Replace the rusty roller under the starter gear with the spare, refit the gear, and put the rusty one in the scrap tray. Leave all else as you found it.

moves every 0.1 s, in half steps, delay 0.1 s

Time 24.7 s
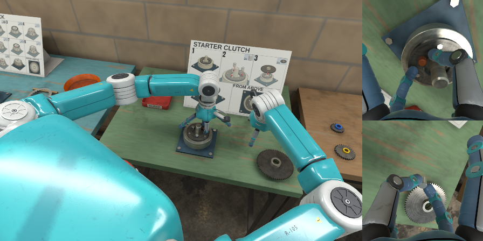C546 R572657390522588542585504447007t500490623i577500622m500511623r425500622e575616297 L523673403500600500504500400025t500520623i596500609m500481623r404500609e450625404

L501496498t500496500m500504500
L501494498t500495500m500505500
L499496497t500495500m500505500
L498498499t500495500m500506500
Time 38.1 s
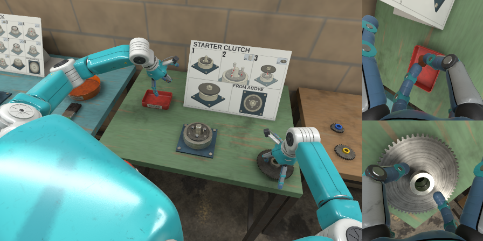C546 R587681369503596529600500490052t500467623i596500609m500533623r404500609e579625281 L485649449537584540573499432007t500510623i576500621m500489623r424500621e396627427

hold
R500498500t500506500m500495500
hold
Rt500506500m500495500
R498498499t500506500m500494500
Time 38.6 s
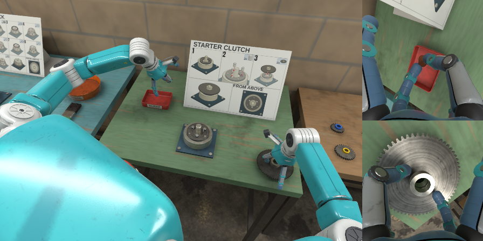C546 R588682369503596529600500490045t500471623i596500609m500530623r404500609e579625281 L485649449537584540573499432007t500510623i576500621m500489623r424500621e396627427

Rt500506500m500494500
Rt500506500m500494500 Lt500491495m500512494
Rt500506500m500494500
Rt500506498m500491497
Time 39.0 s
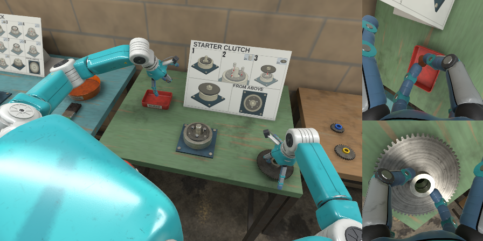C546 R588682369503596529600500490033t500478624i596500609m500524624r404500609e579626281 L485649449537584540574499432007t500510623i576500621m500489623r424500621e396627427

Rt500517491i498500501m500475487r502500502
Rt500526482i496500504m500463473r505500504
Rt500529480i494500505m500460469r506500505
Rt500529480i494500504m500460469r505500504
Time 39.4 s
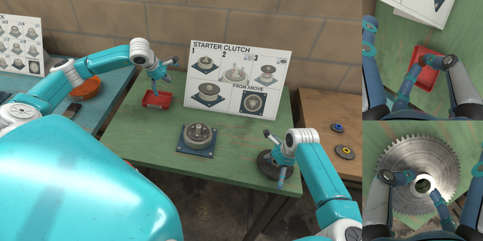C546 R587682369503596529600500491029t500480623i593500612m500522623r406500610e579626281 L485649449537584540574499432007t500510623i576500621m500489624r424500621e396627427

Ri495500504r505500504
R499494497t500528481i495500504r505500504
R499482497i494500504r506500504
R499466497i497500502r504500502e504478500
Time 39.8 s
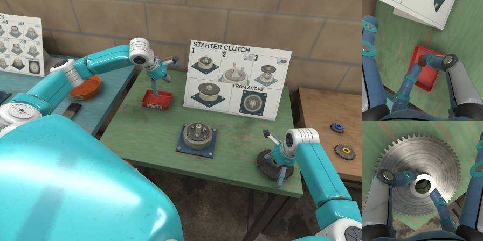C546 R588682369503596529600500491028t500481622i586500617m500522623r412500616e579625281 L485649449537584540573499432007t500510623i576500621m500489624r424500621e396627427

R500440500
R496416498i499500500r504500502
R488406501500498500500r506500503
R479406507500496500500i498500501
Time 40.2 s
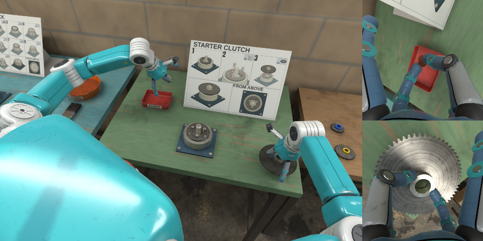C546 R587669369503596529600500491028t500481622i583500619m500522623r417500618e580618281 L485649449537584540574500432007t500510623i576500621m500489624r424500621e396627427

R458420517500492500500i496500502r505500503
R436434526500486500500
R419458534500482500500
R410478538500482500500i497500501r501500500e485494544
